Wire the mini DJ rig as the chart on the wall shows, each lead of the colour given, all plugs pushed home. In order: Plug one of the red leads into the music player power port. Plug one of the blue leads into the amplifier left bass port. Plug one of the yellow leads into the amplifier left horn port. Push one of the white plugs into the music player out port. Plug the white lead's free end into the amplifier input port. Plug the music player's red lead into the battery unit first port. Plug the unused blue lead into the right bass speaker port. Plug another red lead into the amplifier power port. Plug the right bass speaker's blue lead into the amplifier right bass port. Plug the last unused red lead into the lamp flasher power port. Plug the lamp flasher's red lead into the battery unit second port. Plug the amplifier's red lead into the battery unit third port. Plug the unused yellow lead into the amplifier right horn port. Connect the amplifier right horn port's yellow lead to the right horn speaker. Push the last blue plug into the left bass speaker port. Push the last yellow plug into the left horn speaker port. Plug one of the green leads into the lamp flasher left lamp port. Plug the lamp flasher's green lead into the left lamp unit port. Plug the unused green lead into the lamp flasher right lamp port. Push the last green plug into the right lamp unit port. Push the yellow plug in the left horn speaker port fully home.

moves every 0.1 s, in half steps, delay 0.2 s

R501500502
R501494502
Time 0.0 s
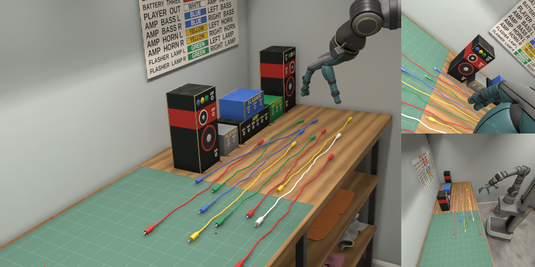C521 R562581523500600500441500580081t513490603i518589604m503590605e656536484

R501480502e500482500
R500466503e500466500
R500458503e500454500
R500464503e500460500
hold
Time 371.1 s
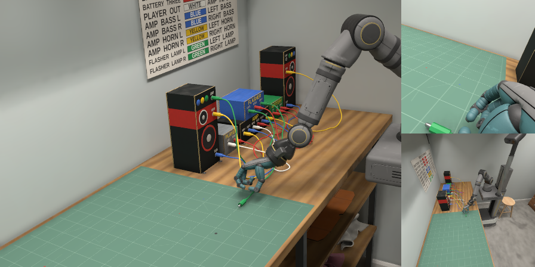C521 R518655549467585459418496557005t515527589i515552590m505536561e599553566

hold
hold
hold
hold
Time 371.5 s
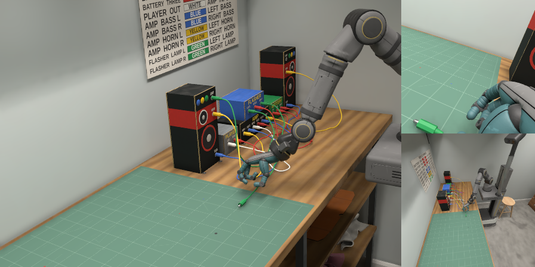C521 R521653552467585459418496557010t515523591i514556591m505536562e601551570

hold
hold
R500498506
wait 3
R501500502
hold
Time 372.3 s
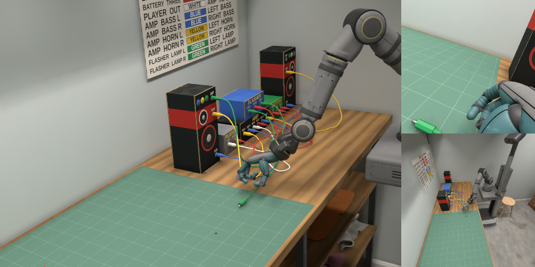C521 R521653553467585459418496557010t515523591i514556591m505536562e601550570

hold
R496504495
R489512487500498500500
R481522477500496500500
R476532468500494500500
R475536466500492500500
R477538470
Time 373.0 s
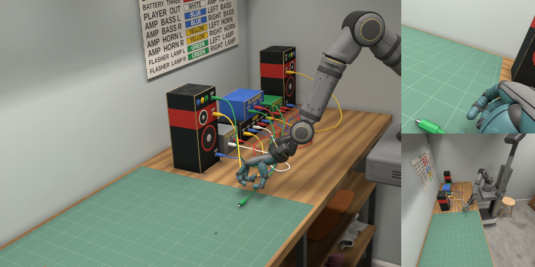C521 R519655551468585459418496557010t515523591i514556591m505536562e599552569

R483534476
R488528483
hold
R497508497
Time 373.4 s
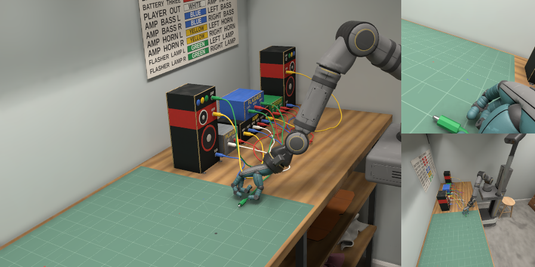C521 R516660546469585458416496554010t515523591i514556591m505536562e595558567

hold
hold
Rt499503501i500496501
Rt500504501i501495500
hold
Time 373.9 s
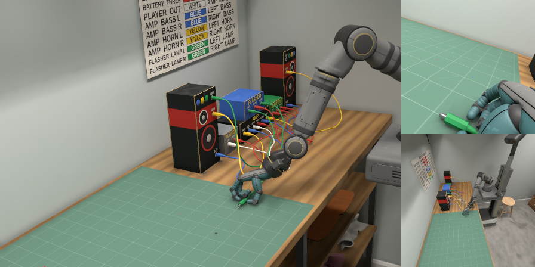C521 R515663544469585458416496554010t515523590i514556591m505536562e594560566

Ri501495500
Rt499502500i500495500
Ri500495500
Rt499498500i500499499
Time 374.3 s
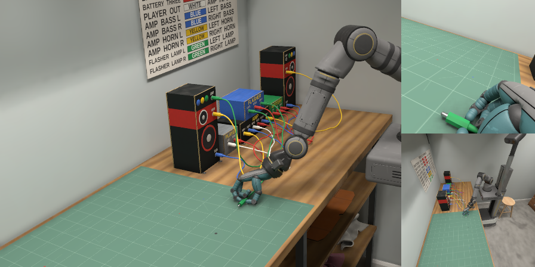C521 R515663544469585458416496554004t516527590i515551592m505536562e594560566

Rt499502499i500497498m500500499
Rt499505498i501495497m500500497
Rt499506498i501494497
Rt500507498i501493497m500500497
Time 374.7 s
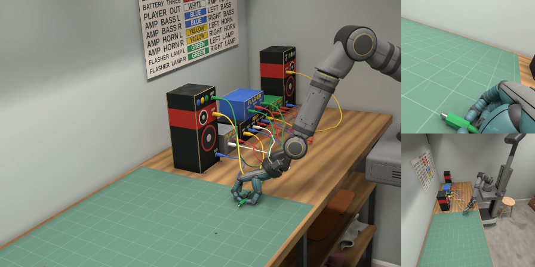C521 R515663544469585458416496554003t516527589i515548591m505536562e594560566

Rt500507498m500500497
hold
R501496504m500500497
R501490504
R502478506
R503464508t500505498i501495497m500500498
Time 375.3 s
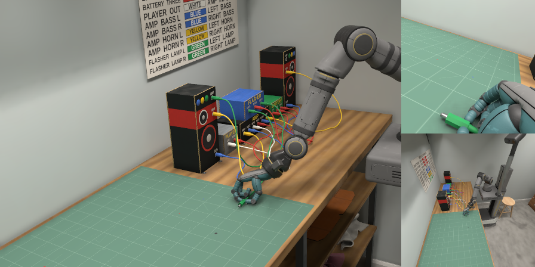C521 R515663544469585458416496554002t516527589i515547591m505536557e594560566

R505450507t500503499i501497499
R505444509m500501499
R505444507
R505454507t500503499
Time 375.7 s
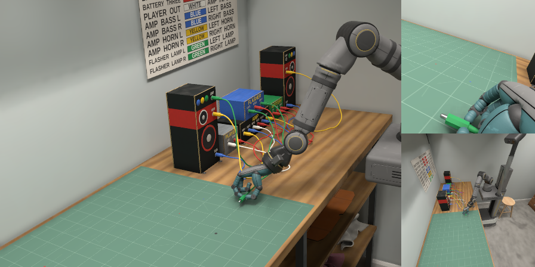C521 R515658545469585458416496554002t515528590i515548591m506536554e596557566

hold
R501484504
hold
hold
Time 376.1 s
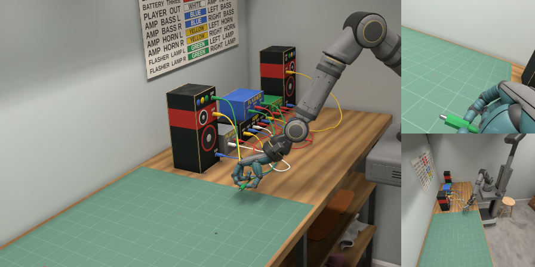C521 R515651546469585458416496554003t515527590i516548592m506537554e600552566

R501498502
hold
R503490508500502500500
R508476516502506499500
R515462537505512496500
